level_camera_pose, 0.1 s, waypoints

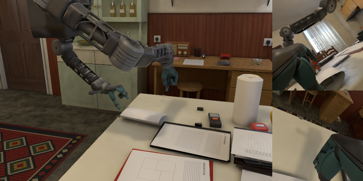R 161 399 1212, -12 98 -16, 62 20 76, 0, tips 21 45 81, 17 48 125, 6 43 75, -10 40 66. L -74 466 1196, 56 65 -52, -48 76 43, 58, tips 16 3 124, 15 -96 125, 6 -44 74, -10 -40 66. Base. Camera 539, 0 32 95, 100 1 0
R540600553488598484562520576000t500500500i500500500m500500500r500500500 L482616549556565448452576543058t500500500i500500500m500500500r500500500 B500500500

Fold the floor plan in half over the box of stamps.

Ri500499500 L484611542544582465435557550057t500499501i500499500m500500501r501500500
